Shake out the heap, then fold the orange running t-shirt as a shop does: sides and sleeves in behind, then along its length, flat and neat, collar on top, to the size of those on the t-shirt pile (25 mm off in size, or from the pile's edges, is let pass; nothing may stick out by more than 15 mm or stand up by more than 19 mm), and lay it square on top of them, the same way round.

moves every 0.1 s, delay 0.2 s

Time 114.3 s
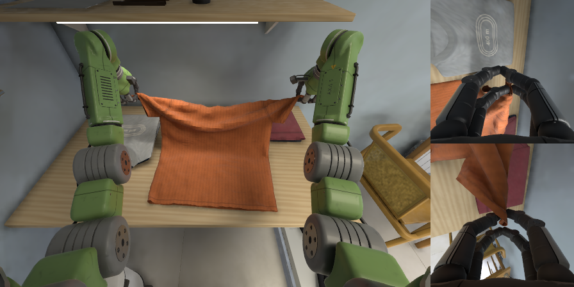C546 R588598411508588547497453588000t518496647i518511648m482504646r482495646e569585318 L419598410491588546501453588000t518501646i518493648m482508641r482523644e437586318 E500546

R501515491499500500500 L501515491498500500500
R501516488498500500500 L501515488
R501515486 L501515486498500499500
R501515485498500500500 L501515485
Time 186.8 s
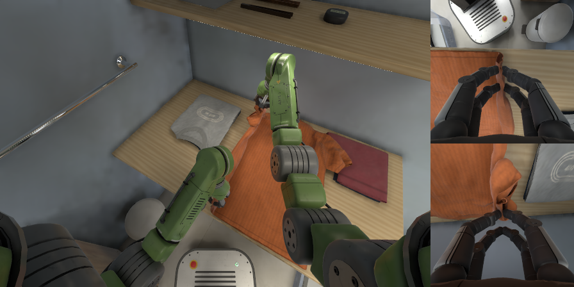C554 R558640409505592538411487543000t518493647i518508648m482505648r482496648e553604311 L503662309500600500414500551000t518503647i518488648m482491648r482507648e457627254 E500554

R521504487498500500500 L512501492
R520503488498500500500 L511502492
R520504488498500501500e510498495 L511502492
R519505488498500501500 L510502493
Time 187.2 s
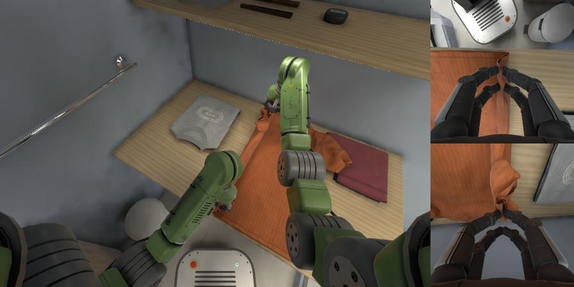C554 R568641404504593536411487543000t518493647i518508648m482505648r482496648e557606309 L508662306500600500414500551000t518503647i518488648m482491648r482507648e458628254 E500554

R519506488498500501500 L509503493
R519508489 L509504493
R518510490499500500500 L509505494
R517513490499500500500 L509507494
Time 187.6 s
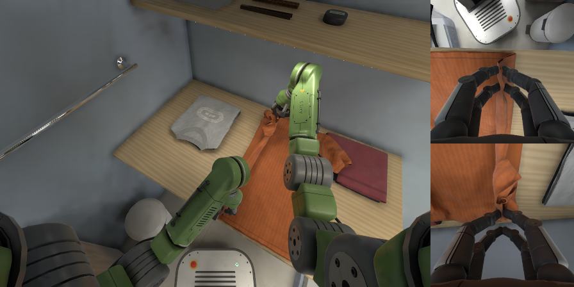C554 R576645400502594534411487544000t518493647i518508648m482505648r482496648e561608306 L512665304500600500414500551000t518503647i518488648m482491648r482507648e459630255 E500554

R516515490499500501500 L508508494
R516516490499500501500 L508509494
R515517490499500501500 L507509494
R514518490 L506509494
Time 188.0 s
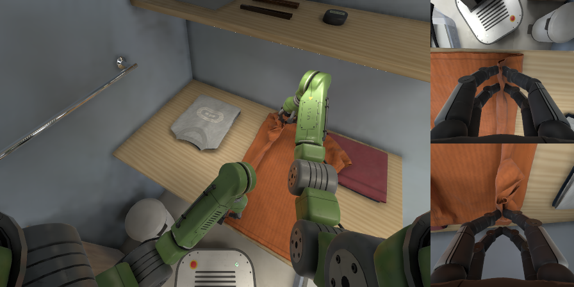C554 R583651396501595532411486544000t518493647i518508648m482505648r482496648e564611303 L516668302500600500414500551000t518503647i518488648m482491648r482507648e461633255 E500554

R512518491499500500500 L506509495
R512518492499500501500 L505510496
R511519493 L504509496
R510520493 L504509497
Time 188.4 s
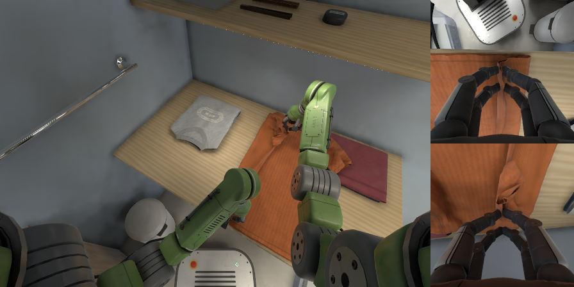C554 R589660393500595531411486544000t518493647i518508648m482505648r482496648e567614301 L519673300500600500414500551000t518503647i518488648m482491648r482507648e462636255 E500554

R509520493500500501500 L504509497
R507520494 L503509497
R506519495 L502509497
R505517495 L502508497
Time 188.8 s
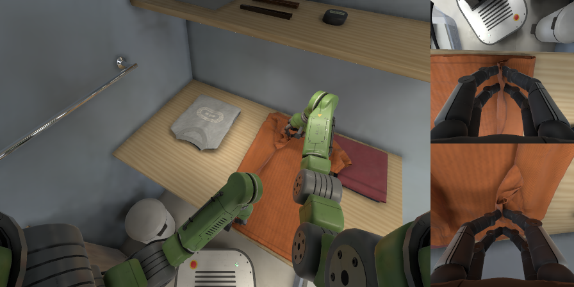C554 R593669390498595530411485544000t518493647i518508648m482505648r482496648e569617299 L521677299500600500414500551000t518503647i518488648m482491648r482507648e462638255 E500554

R503513496500500501500 L501506498
R501509497 L500504498
hold
R500501499 L499500499
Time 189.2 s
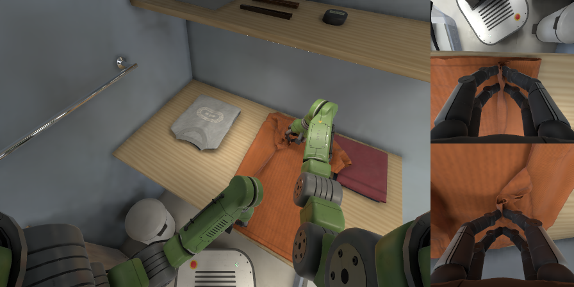C554 R595675389497595530412484544000t518493647i518508648m482505648r482496648e569619298 L521680298500600500414500551000t518503647i518488648m482491648r482507648e462640255 E500554

hold
R499499499
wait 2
R498498499
hold
R498498499
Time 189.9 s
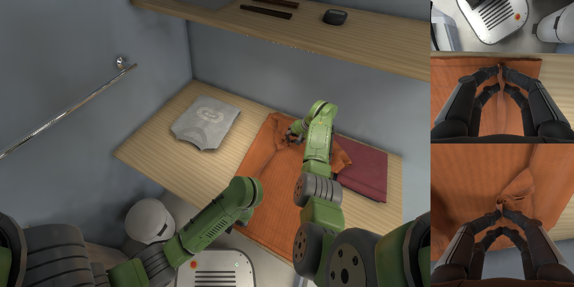C554 R595675389497595530412484544000t518493647i518508648m482505648r482496648e569619298 L521680298500600500414500551000t518503647i518488648m482491648r482507648e462640255 E500554

hold
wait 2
R499495499501502500500 L499497499
R498491500501505501500 L499495500
R497486501500508502500 L498493500
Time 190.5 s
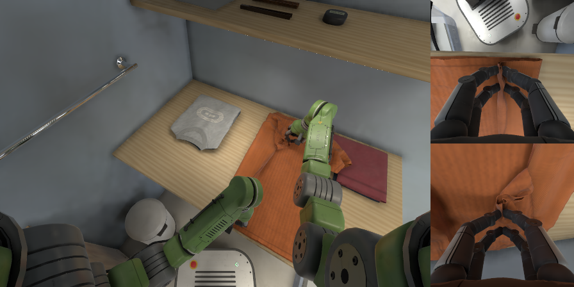C554 R595675389498595531412483545000t518493647i518508648m482505648r482496648e569619297 L521679298500600500414500551000t518503647i518488648m482491648r482507648e462640255 E500554

R496481502500510503500 L497491500
R494478503501513503500 L497488500
R492477504501515503500e498499502 L496487501e500490500
R491476505501515504500e498501504 L495487502e499488500
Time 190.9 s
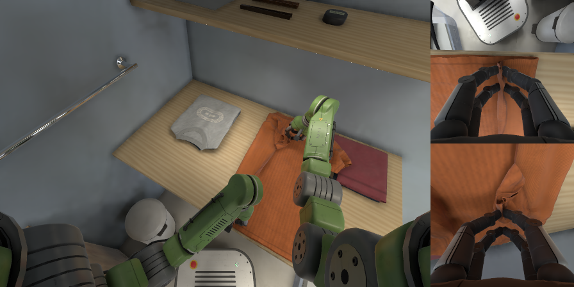C554 R593668390499595531420480557000t518493647i518508649m482505648r482496648e568618298 L521676299500600500414500551000t518503647i518488648m482491648r482507648e462638255 E500554

R490477505500515504500e499501505 L494488502501500501500e499489500
R489480505500515504500e498501506 L494490502e499492500
R488481506500515504500e498501505 L494491502e498492500
R488483506500516504500e498501506 L493492503e497492499
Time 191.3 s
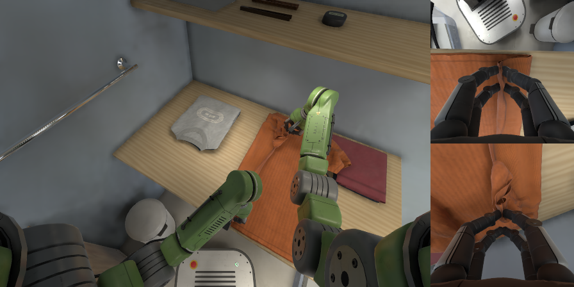C554 R590660393501595533436475573000t518493647i518508649m482505648r482496648e567619301 L519672300500600500414499551000t518503647i518488648m482491648r482507648e461634255 E500554

R487484506500516504500e498501506 L492493503e497493499
R486486506501515504500 L492495503e497494499
R486488506501515504500e497498504 L493496503e497495499
R485489507502515504500 L492497503e497496499
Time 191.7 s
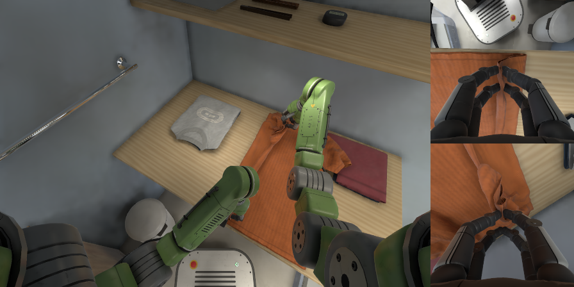C554 R585653395502594533456471585000t517493647i518508649m482505648r482496648e565619304 L516669302500600501414499551000t518503647i518488648m482491648r482507648e460631255 E500554

R484490508502515505500e496500504 L491498504e496496499
R482489508503515505500 L489498505e496495498
R480490509503515505500 L489498505e496496498
R478491509502514505500e495498504 L488498505e496496498
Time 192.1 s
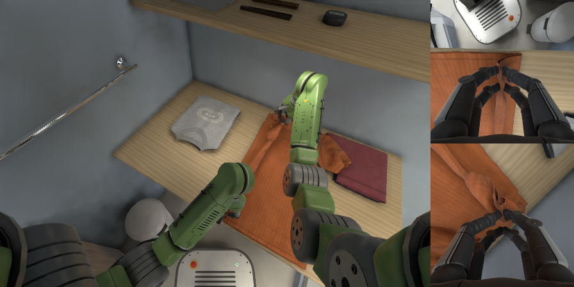C554 R578649399504594535478466592000t517493647i518508649m482505648r482496648e562618306 L513668304500600500414499551000t518503647i518488648m482491648r482507648e459629254 E500554

R478491510502514505500 L487498506e496495498
R477491511503515505500e494497505 L487498507e496494498
R476493511503515505500t502536474 L486498508
R474494511503515505500 L485499507
